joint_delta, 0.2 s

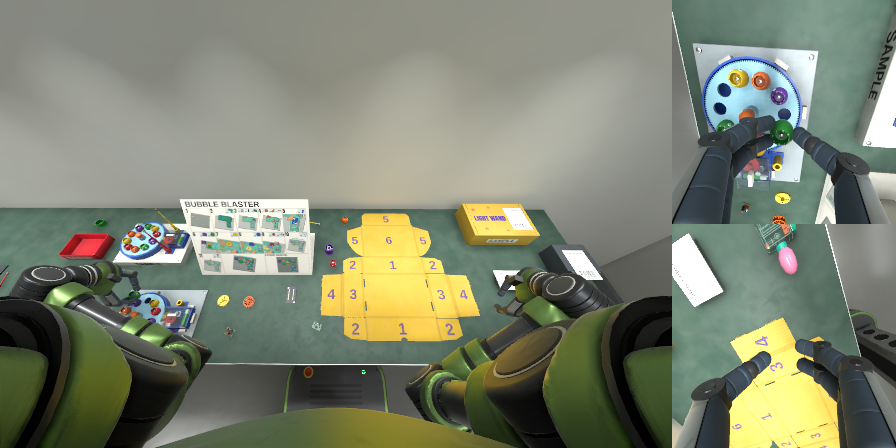R joints 57 -5 138 23 -98 153, 301 -480 913, 0 0 -100, -94 34 0, 26, tips 0 -23 146, 12 21 147, -12 21 147. L joints 65 18 98 35 -98 123, 341 650 855, -4 0 -100, 100 -4 -4, 18, tips 0 17 146, 12 -18 147, -12 -18 147. Torso joints 569. Base. Head 0 54. Camera 105 1 1565, 58 0 -81, 0 -100 0

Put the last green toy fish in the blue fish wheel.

R500500500500500500499t500500500i500500500m500500500 L497483478497534479485t500494498i500504499m500506498
